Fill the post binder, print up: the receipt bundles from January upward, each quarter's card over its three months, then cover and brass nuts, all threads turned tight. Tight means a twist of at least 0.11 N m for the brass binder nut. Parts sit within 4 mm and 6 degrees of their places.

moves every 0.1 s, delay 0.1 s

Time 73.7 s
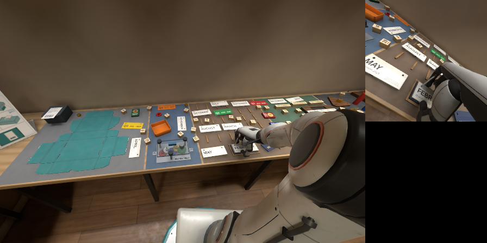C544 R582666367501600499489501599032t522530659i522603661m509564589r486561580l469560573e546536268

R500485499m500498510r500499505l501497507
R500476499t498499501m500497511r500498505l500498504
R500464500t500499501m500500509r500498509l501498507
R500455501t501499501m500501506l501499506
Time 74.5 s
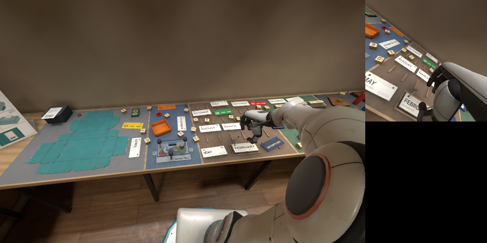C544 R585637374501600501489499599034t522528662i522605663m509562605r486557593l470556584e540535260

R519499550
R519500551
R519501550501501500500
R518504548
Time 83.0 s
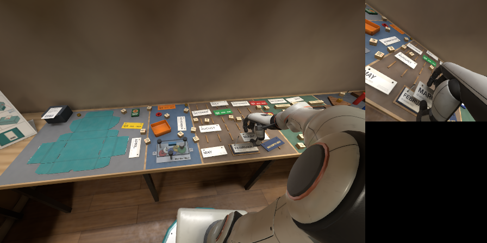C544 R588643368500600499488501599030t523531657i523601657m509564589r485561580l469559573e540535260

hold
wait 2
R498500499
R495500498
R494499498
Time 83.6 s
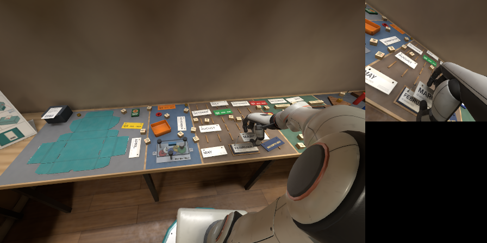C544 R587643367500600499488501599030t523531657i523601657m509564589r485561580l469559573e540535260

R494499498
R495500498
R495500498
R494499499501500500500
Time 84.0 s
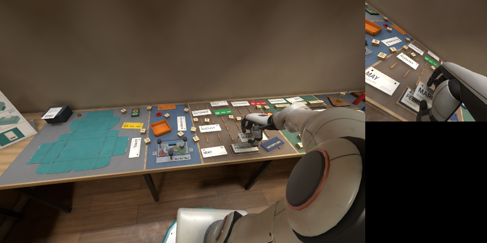C544 R584643367500600499488501599030t523531657i523601657m509564589r485561580l469559573e539535258

R494499498
R495500498
R497501500
R499502501
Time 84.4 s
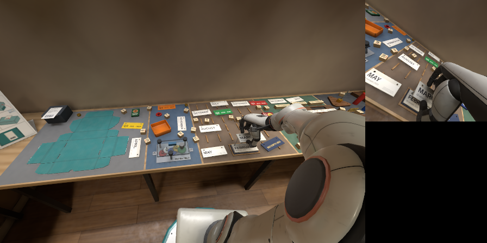C544 R582643367500600500488500599030t523531657i523601657m509564589r485561580l469559573e538535257

R500504502
R500504502
R500504501
R500504499
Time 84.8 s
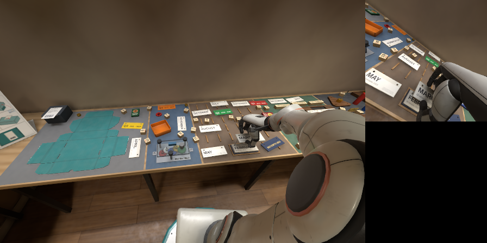C544 R582645367500600499488501599030t523531657i523601657m509564589r485561580l469559573e539535258

R500504499
R500503499
hold
R500500500
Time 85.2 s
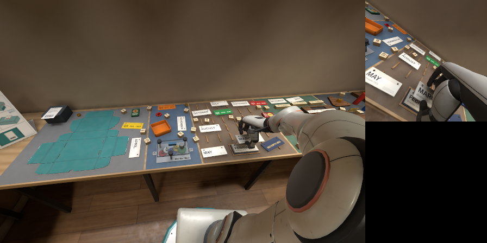C544 R582647367500600500488500599030t523531657i523601657m509564589r485561580l469559573e539535259

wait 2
R500500499
R500502499
R500504499
R500505500
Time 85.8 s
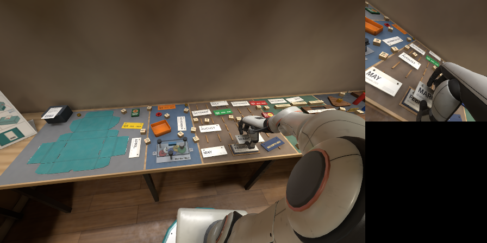C544 R582647367500600500488500599030t523531657i523601657m509564589r485561580l469559573e539535259

R500505500
R500499499
hold
hold
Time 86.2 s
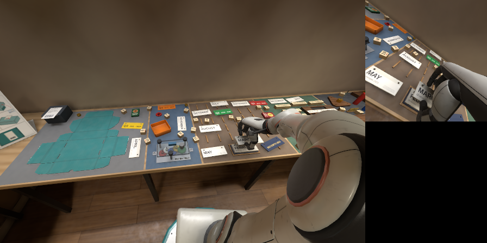C544 R582648367500600500488500599030t523531657i523601657m509564589r485561580l469559573e539535259

R500500500
hold
hold
hold
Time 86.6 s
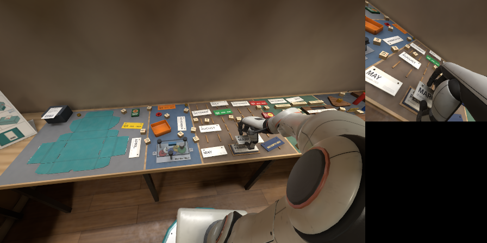C544 R582648367500600500488500599030t523531657i523601657m509564589r485561580l469559573e539535259

R500499501
hold
hold
R500500500
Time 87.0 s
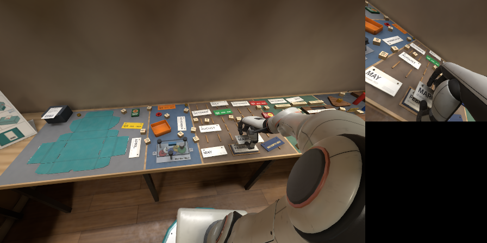C544 R582648367500600500488500599030t523531657i523601657m509564589r485561580l469559573e540535259

R500502500
R500503500
R500502499
hold
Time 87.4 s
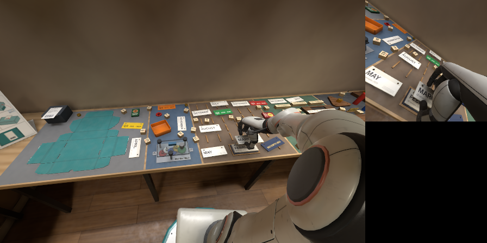C544 R582649368500600500488500599030t523531657i523601657m509564589r485561580l469559573e540535260

hold
R500500500
hold
R500503500
R501507500
R500512499
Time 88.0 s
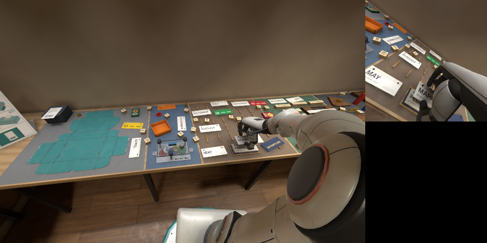C544 R582650368500600500488501599030t523531657i523601657m509564589r485561580l469559573e541535261

R500516499
R500519500500500500500
R500521499
R500518499
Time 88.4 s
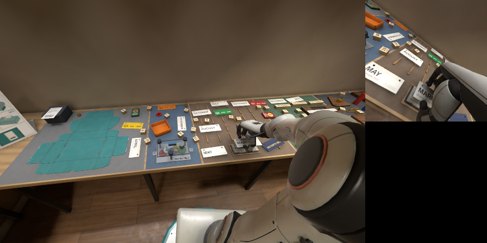C544 R582658368500600499488501599030t523531657i523601657m509564589r485561580l469559573e544536265

R500515499
R500510500
R499507500
R500504500
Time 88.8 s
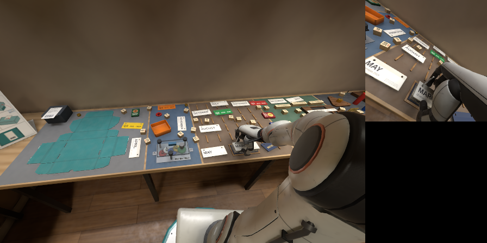C544 R582664367500600499488501599030t523531657i523601657m509564589r485561580l469559573e546536268

R500503499
hold
hold
hold
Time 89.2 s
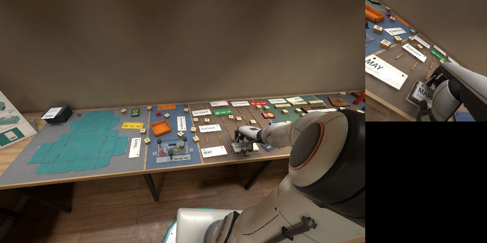C544 R582665367500600499488501599030t523531657i523601657m509564589r485561580l469559573e546536269

Rt500505498i500496499
R500498500t500501500i500499500
Rt500499502i500501502
R500497500t498498504i499502504
R500496500t499497505i499503506m500500501r500500501l500500501
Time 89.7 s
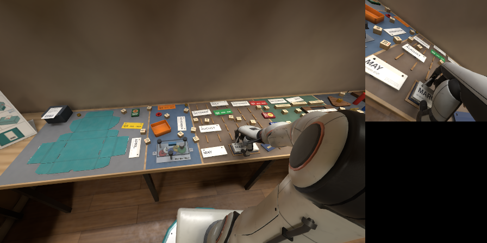C544 R582665367500600499488501599032t522531659i523603659m509564589r485561580l469559573e546536268

R500493499t497498503m500499507r500500504l500500504
R500488499t497499501m500497511r500497508l500499505
R500481500t501499500m500498511r501495507l501497508
R500473500t502499500m500500508r500497507
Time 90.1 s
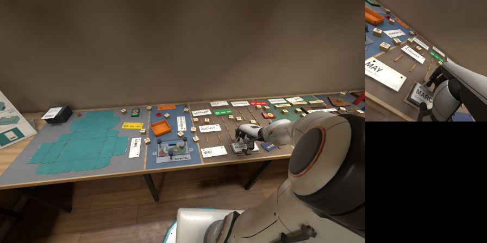C544 R582660367500600500488500599033t520528662i522605663m509561600r486558587l469558578e544536265

R500465500m500500505r500499506l501499503
R500464500m500500503l501500502
R500467500r500500503l501500502
R500473500500499501500
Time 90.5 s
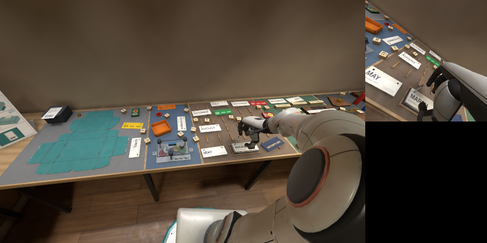C544 R582644368500600500488500599034t522528662i522605663m509562605r486557593l470556583e539535258

R500482500l500499502
R501490500
hold
hold
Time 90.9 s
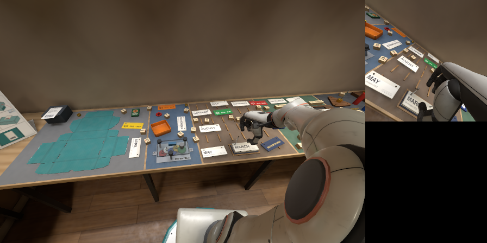C544 R582639367500600500487500599034t522528662i522605663m509562605r486557594l469555584e538535256

Rl501500500
hold
hold
hold
R500500500
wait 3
B502498500
B509491500
B519482500
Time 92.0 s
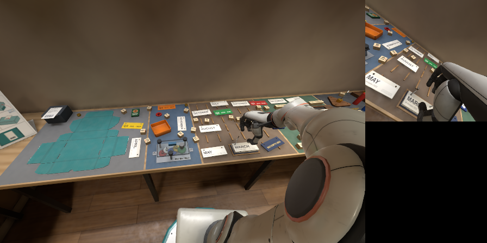C544 R582639368500600500487500599034t522528662i522605663m509562605r486557594l470555584e539535258

B528473500
B536466500
B540461501
R500500501 B543459501
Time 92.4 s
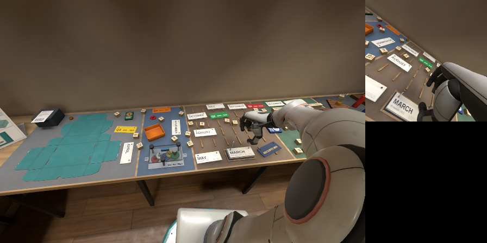C544 R582640368500600500487500599034t522528662i522605663m509562605r486557594l470555584e540535259

B544458500
B542460500
B538463501
B531470501
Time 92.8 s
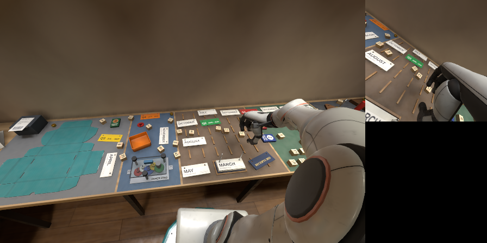C544 R582640368500600500487500599034t522528662i522605663m509562605r486557594l470555584e540535258

B523478500
B514487500
hold
hold
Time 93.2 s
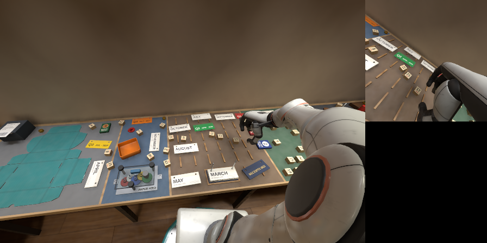C544 R582640368499600499487500599034t522528662i522605663m509562605r486557594l470555584e537535256

hold
hold
hold
hold
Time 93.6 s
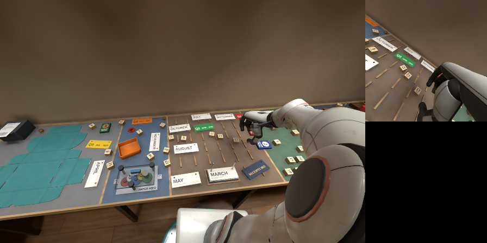C544 R582640368500600500487500599034t522528662i522605663m509562605r486557594l470555584e538535257

R505501508
R511502518500501500500
R518503528
R522503534500502500500
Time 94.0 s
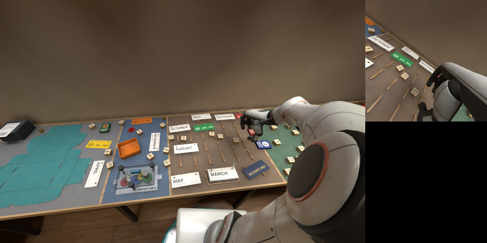C544 R587640375499600499488501599034t522528662i522605663m509562605r486557594l470555584e543536264

R525504538
R526504540501502499500
R527504542
R526503541502502499500
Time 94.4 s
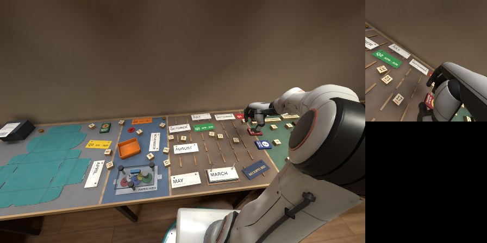C544 R598643393499600498490502600034t522528662i522605663m509562605r486557594l470555584e554539281

R527503542502503500500
R527504542
R526505541502502499500
R526505541502502499500
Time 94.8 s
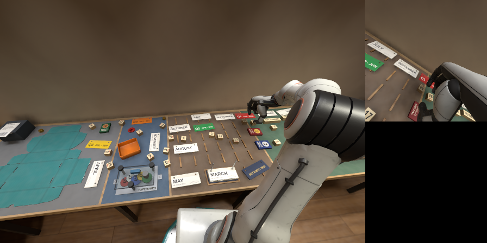C544 R609645411499600498493502600034t522528662i522605663m509562605r486557594l470555584e564547297

R526505541502502499500
R527506541502503499500
R524506537
R521506533502502499500
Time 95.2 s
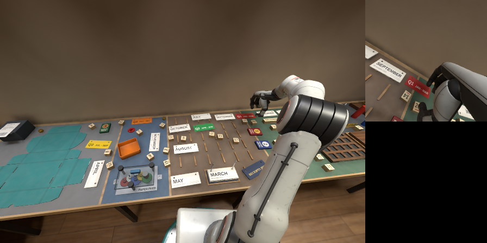C544 R621649429499600499496501600034t522528662i522605663m509562605r486557594l470555584e573560311

R516504525
R511502518
R505500509
R501499502501501499500
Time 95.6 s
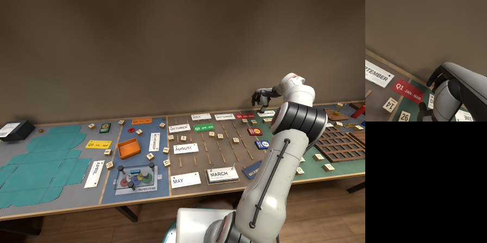C544 R626651437499600499497501600034t522528662i522605663m509562605r486557594l470555584e577569318

hold
hold
hold
hold
hold
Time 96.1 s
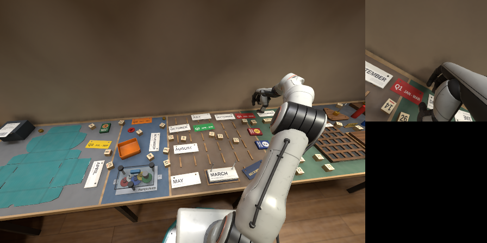C544 R626650437500600500498500600034t522528662i522605663m509562605r486557594l470555584e577569318

hold
hold
R499498498
hold
R499498499
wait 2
R492502493t501503495i501498495
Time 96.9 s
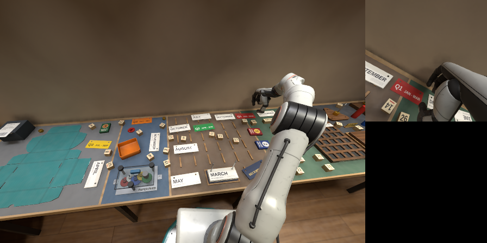C544 R626650437500600500498500600034t522528662i522605663m509562605r486557594l470555584e577568318

R484505485500501500500t501505493i501496493
R475507478500502500500i501496494
R470509475500503500500t501503497i501496498
R468513473500503500500t501502499i501496500
